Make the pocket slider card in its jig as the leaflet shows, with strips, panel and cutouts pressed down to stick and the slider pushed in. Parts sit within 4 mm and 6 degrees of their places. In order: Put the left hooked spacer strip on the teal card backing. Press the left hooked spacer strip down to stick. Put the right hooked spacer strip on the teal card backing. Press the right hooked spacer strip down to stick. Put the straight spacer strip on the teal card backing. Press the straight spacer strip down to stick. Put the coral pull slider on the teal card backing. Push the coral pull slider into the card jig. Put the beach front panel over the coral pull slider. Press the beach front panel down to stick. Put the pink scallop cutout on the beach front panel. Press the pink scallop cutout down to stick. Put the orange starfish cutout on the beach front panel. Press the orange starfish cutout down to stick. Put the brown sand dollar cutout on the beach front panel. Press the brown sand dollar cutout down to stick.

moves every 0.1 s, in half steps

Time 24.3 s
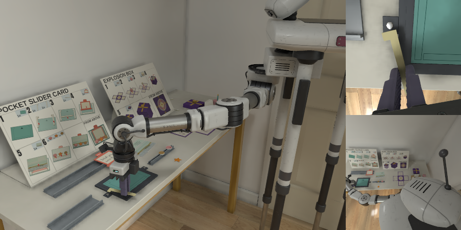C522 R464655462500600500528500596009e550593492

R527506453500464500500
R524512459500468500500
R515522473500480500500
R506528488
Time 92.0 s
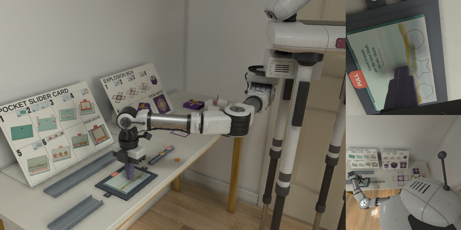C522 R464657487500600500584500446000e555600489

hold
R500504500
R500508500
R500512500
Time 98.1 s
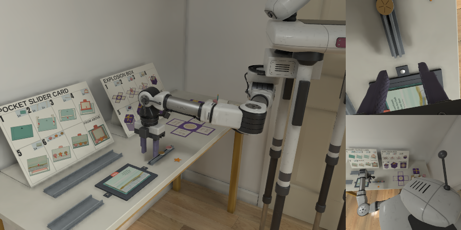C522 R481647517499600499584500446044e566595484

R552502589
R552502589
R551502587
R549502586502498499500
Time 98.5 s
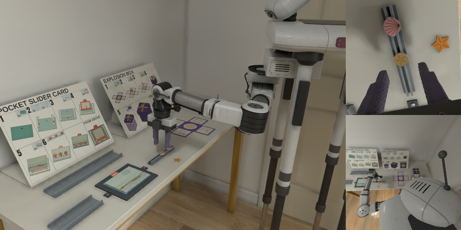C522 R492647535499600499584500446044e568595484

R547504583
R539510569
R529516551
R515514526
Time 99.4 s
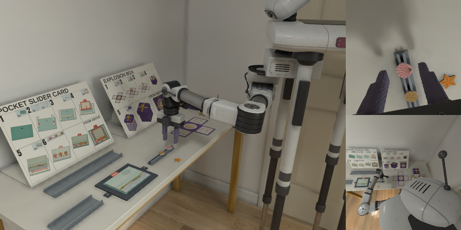C522 R499651548500600500584500446044e565596485

R489534486500502500500
R494530492
R498520497
R500510500
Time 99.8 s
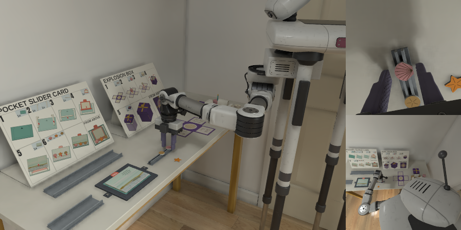C522 R498657546500600500584500445037e565599485

hold
hold
R500500500500500500485
hold
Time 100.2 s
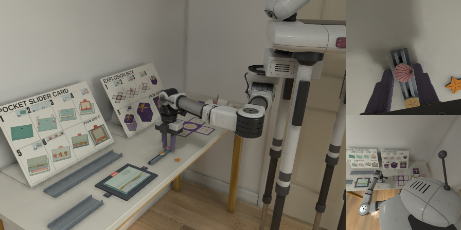C522 R498657546500600500584500445025e565599484

hold
hold
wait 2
R499482498
R497464492
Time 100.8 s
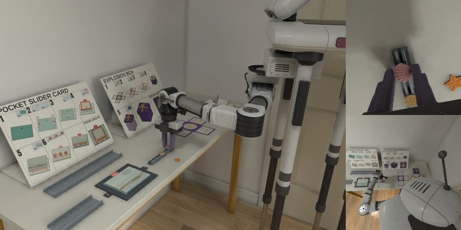C522 R498655546500600500584500445025e565598484

R485456468
R472458441e510488497
R460470420
R454486409
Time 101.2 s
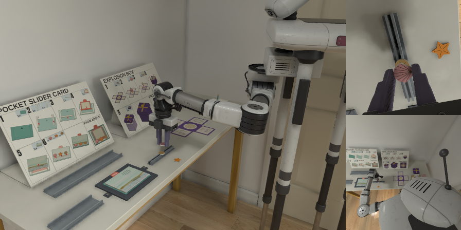C522 R491647533500600501584500445025e567595484

R452496403
R452498403
R454500402
R452500403
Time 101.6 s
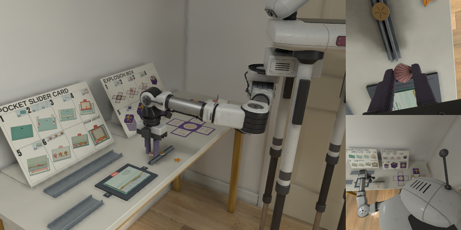C522 R481647512501600501584500445025e568595484

R452500403
R452500403
R450500404
R450502404e461504518
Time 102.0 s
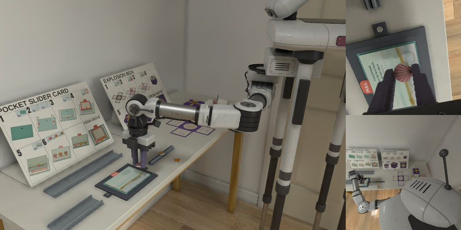C522 R471647491501600501584500445025e562594486

R454508409e458510520
R459518418497498502500
R470528445
R483536472
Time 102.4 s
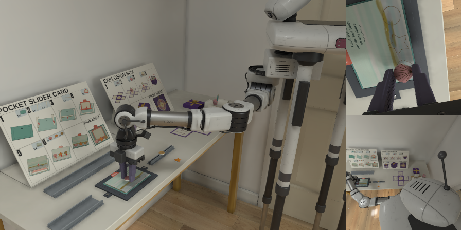C522 R464652477500600500584500446025e554597490

R493526491
R498508497
hold
hold
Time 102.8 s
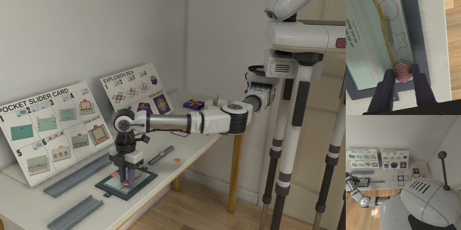C522 R463654476500600500584500446025e553598490

R498508501
R497514500500502500500
R499516498
R500514500
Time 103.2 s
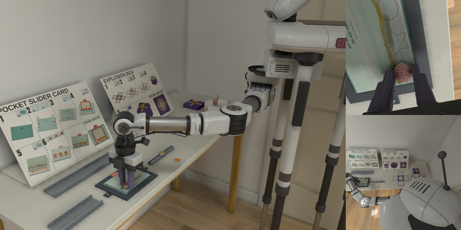C522 R463657476500600500584500445025e553599490

R501510502
R500506500500500500510
R500502500500500500508
hold
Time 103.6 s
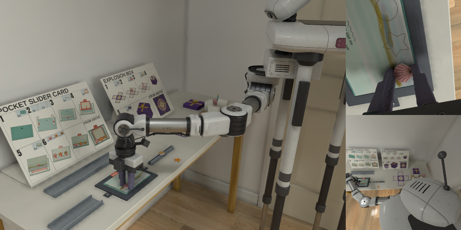C522 R463658476500600500584500445025e553600490

hold
hold
hold
hold
R500494500
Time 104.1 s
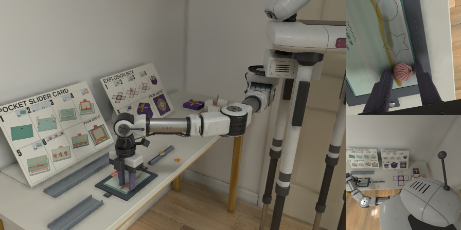C522 R463658476500600500584500445033e553600490

R500488500500500500467
R500490500
hold
hold
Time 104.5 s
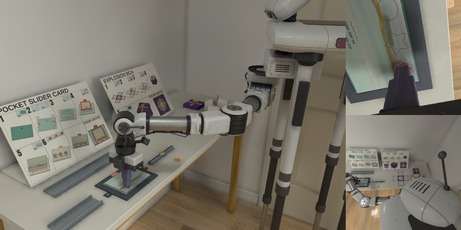C522 R463656476500600500584500445000e553599490

hold
R500504500
R500508500
R500512500
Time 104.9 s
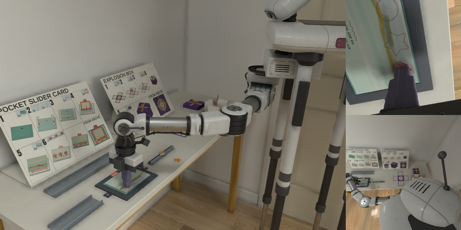C522 R463657476500600500584500445000e553599490

R500512500
R500510500
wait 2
R500502500
R501492502
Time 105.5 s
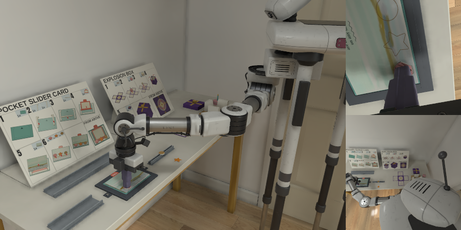C522 R463657476500600500584500445000e553600490

R506470508
R516450518500500500540
R535452538500500500540
R552468561500500500540
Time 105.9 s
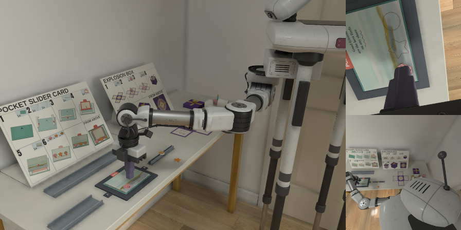C522 R467649480500600500584500445000e557596488

R565484573502500499540
R568494577502500499540
R566500578502500499530
R566502578
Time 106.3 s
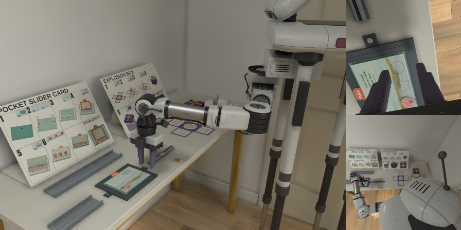C522 R480647496499600499584500445045e571595483

R566502578
R568502577
R568502577e537508492
R566502578
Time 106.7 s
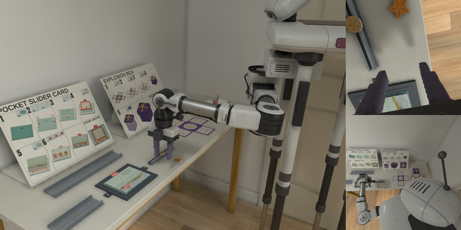C522 R495647512499600500584500445046e580595480

R565506576
R561514572
R546526555
R530534535
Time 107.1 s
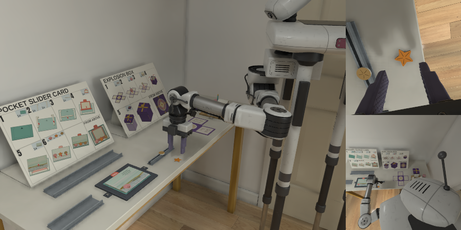C522 R507650526499600500584500445046e585597479

R515524516
hold
hold
R498500501
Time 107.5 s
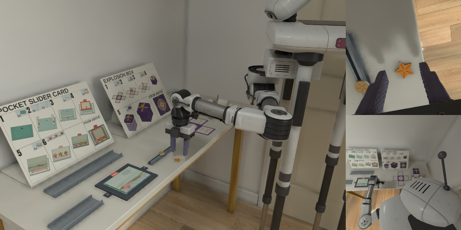C522 R509653528500600500584500445046e586598479

R497504500500500500496
R494518492500502500500
R489530486
R489536489
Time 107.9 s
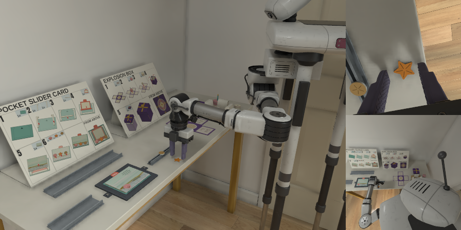C522 R507657527500600500583500445042e586600479

R493532495500502500500
R498522497
R499510498
hold
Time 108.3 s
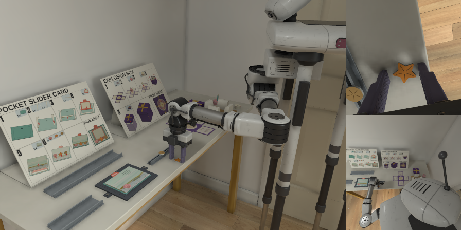C522 R507660526500600500583500444042e585602479

R499508498500500500485
hold
hold
hold
hold
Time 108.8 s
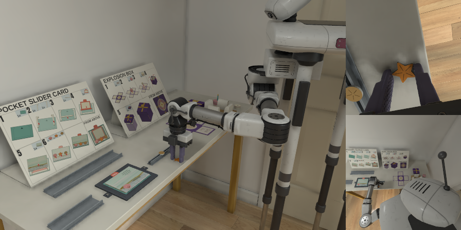C522 R507660526500600500583500444030e585602479

hold
hold
R500508500500500500496
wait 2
R500492500
R498474497
R487452487
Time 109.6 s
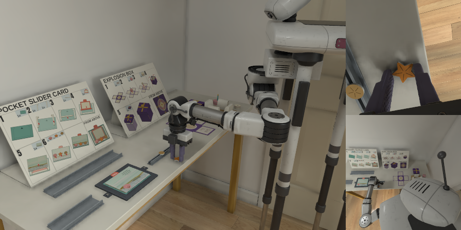C522 R507658526500600500583500444030e585600479

R475440474
R459450454500498500500
R444466438
R436484431
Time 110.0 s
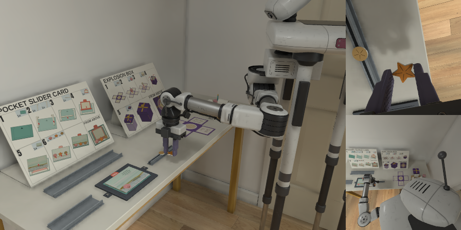C522 R498648517500600500583500445030e581595480

R433494428
R432498426
R434500425498498501500
R434502425
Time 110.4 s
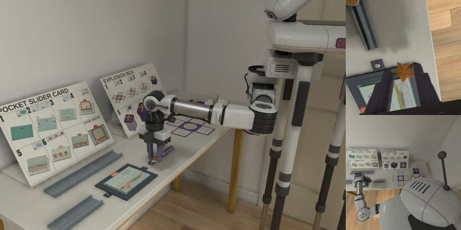C522 R484647501501600501584500445030e573594482

R433504428
R437512432
R445520439
R464530460498498501500
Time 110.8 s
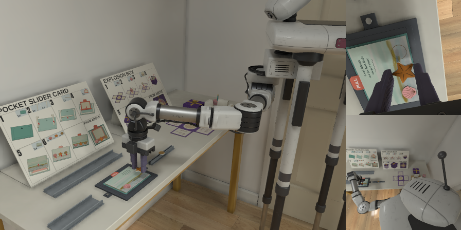C522 R471649487501600501584500445030e561595486

R482534481
R494524492
hold
R500502500
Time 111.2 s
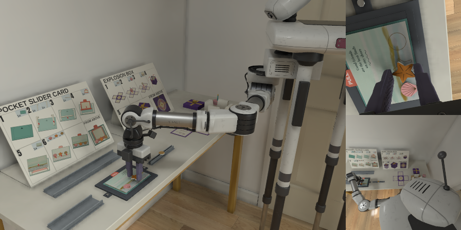C522 R468654485500600500584500446030e559597487

hold
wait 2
R498508501500498500500
R497516500
R498518497500498500500
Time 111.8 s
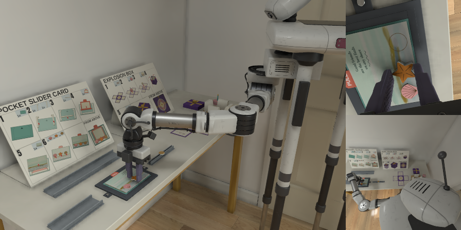C522 R468656485500600500585500447030e559598487

R499512498
R500508500
R500506500500500500510
R500504500500500500508
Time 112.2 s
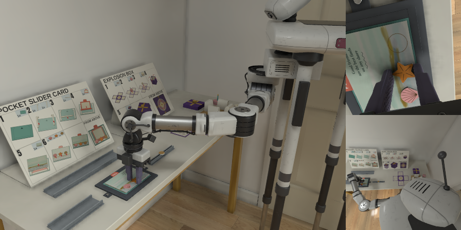C522 R468658484501600500585500447030e559599487

hold
hold
hold
hold
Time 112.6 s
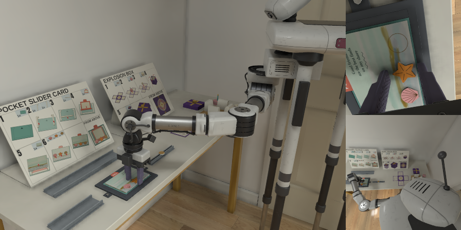C522 R468658485500600500585500447040e559599487

R499498498
R500494500
R500488500
R500490500
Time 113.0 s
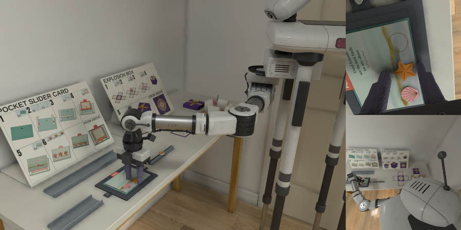C522 R468657484500600500585500447038e559599487

hold
hold
R500500500500500500462
hold
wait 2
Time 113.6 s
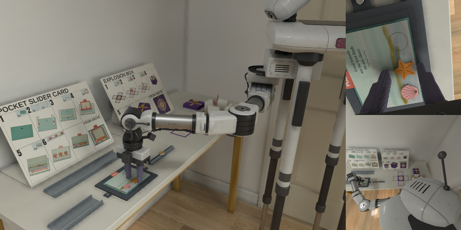C522 R468656484500600500585500447034e559598487

hold
hold
hold
hold
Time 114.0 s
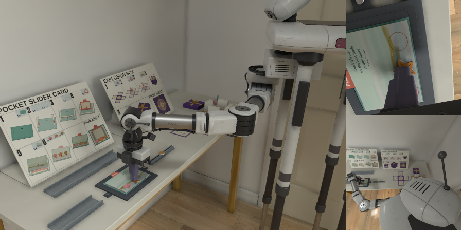C522 R468656484500600500585500447000e559598487

R500502500
R500506500
R500510500
R500512500
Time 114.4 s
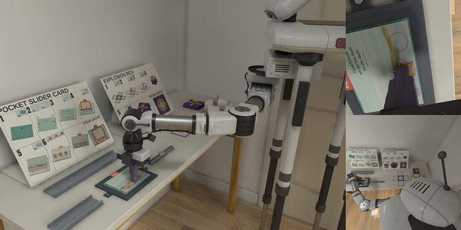C522 R468657484500600500585500447000e559599487

R500512500
hold
R500512500500500500500
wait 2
R500504500
R501492502
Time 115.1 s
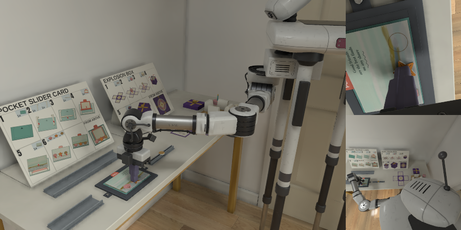C522 R468657484500600500585500447000e559599487

R504468512
R512446529500500500540
R527452557500500500540
R540472583500500500540
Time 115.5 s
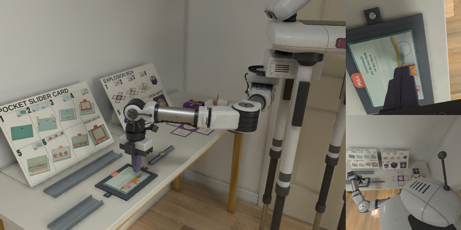C522 R471649491500600500585500447006e562594486

R546488598500502500536
R547496603
R547500603
R547502603
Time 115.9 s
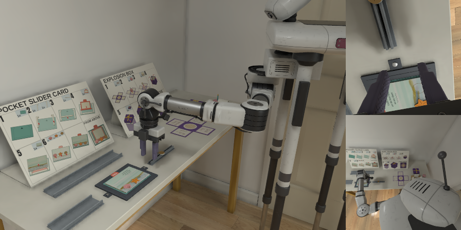C522 R481647512499600499584500446042e568593484

R546502601
R545504600
R537512583502502499500e490512503
R528518562
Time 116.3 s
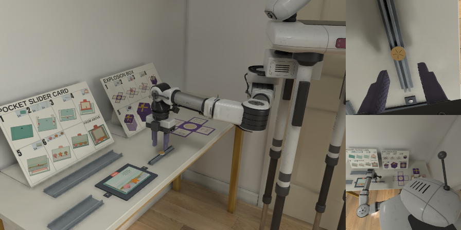C522 R490648532499600499584500446042e568593484

R516514533
R504506512502500499500
hold
R500500500
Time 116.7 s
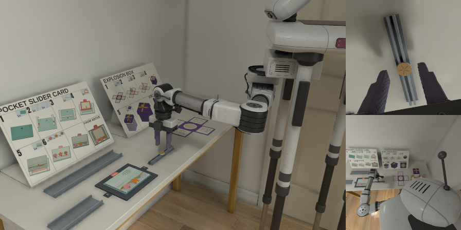C522 R492650536500600500584500446042e567594484

R499502498500500500494
R495514494
R491528489
R493532491
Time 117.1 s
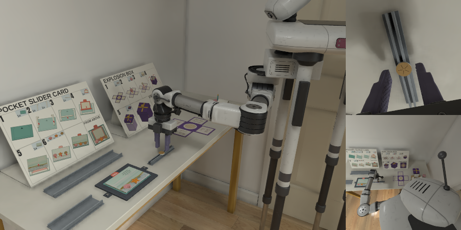C522 R491653535500600500584500446036e567596484

R496528495
R499520498
R499510498
hold
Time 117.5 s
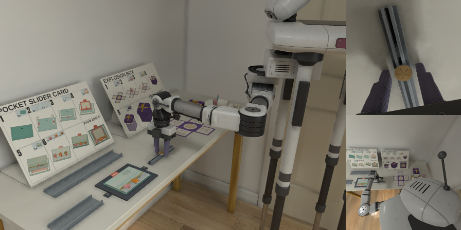C522 R491657534500600500584500446036e567598484

R500500500
R500500500500500500484
hold
hold
hold
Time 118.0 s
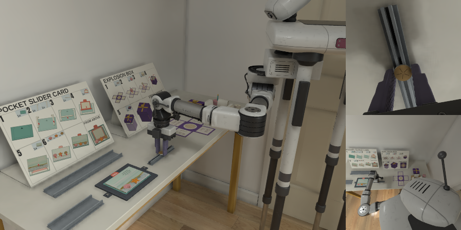C522 R491657534500600500584500446024e567598484

hold
hold
R500500500500500500495
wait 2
R499482498
R498464491
R489456466
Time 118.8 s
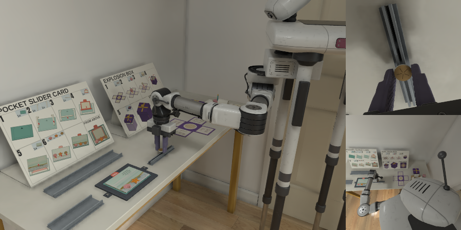C522 R490652533500600500584500446024e567596484

R476458440
R466470417
R462486406500498500500
R460496400
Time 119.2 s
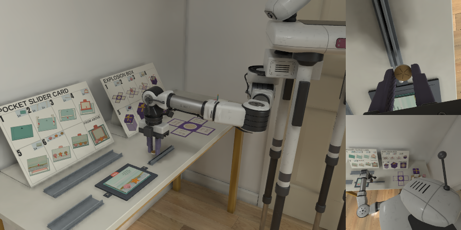C522 R483647515500600500585500447024e568593484

R461502398
R463510404
R466518415
R476530443
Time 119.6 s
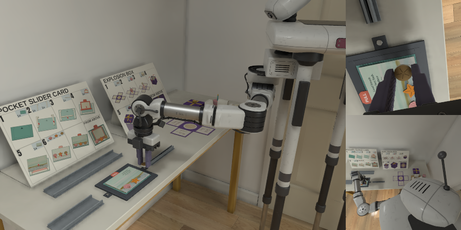C522 R475650496501600501585500447024e566594484

R487536470
R494526489
hold
hold
